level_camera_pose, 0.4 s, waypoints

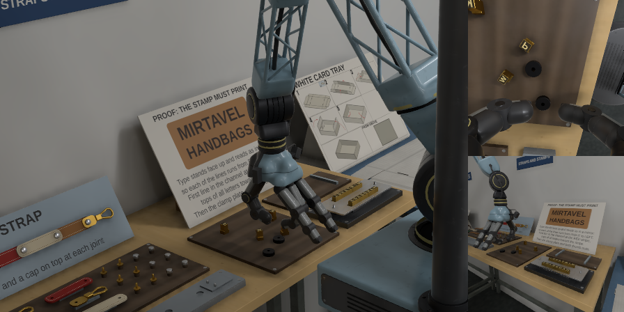R 45 745 1551, 0 100 1, 78 0 -63, 29, tips 0 -27 158, 30 125 157, 0 25 160, -30 125 157. Base. Camera 809, -2 35 94, 100 6 0
R511686638500600501578500437029t500500500i500500500m500500500r500500500 B500500500

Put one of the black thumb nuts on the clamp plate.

R507689633500600501578500437029
